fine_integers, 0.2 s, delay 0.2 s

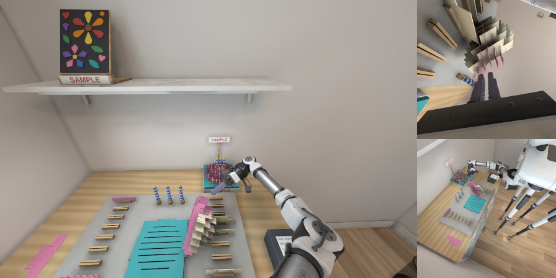R 689 -44 142, -47 83 -31, -68 -10 73, 9. Base. Camera 261 -3 656, 87 -3 -49, -4 -100 0
68850,-4367,14218,-13989,20295,17740,857,0,0,0

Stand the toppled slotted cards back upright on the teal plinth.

68891,-4313,13789,-13959,20218,17784,929,-8,8,0
